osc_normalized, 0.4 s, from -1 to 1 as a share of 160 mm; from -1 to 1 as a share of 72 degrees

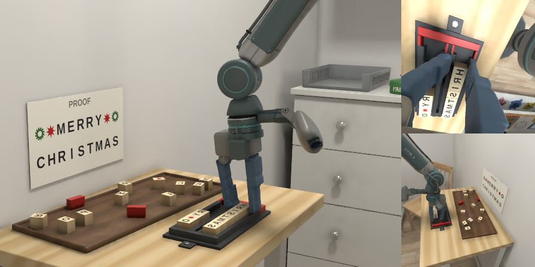R 457 100 30, -13 1 -99, -99 4 13, 32. Camera 57 1133 394, 44 -88 -20, -89 -45 1

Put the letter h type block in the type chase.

[0.005, -0.001, 0.060, 0.000, 0.000, 0.000, 0.33]
